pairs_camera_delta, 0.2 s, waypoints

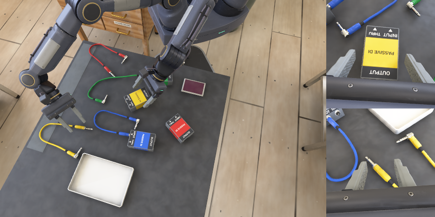R -345 64 748, 50 78 37, -76 60 -24, 48. L -93 -56 788, -56 56 61, -48 -82 31, 90. Camera 766, 1 -35 -93

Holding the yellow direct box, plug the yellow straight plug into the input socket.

R: position x=+1 y=+9 z=+18 rotation rx=+0.2 ry=-0.2 rz=+0.0 | L: position x=-3 y=+9 z=+17 rotation rx=+0.0 ry=-0.1 rz=+0.0
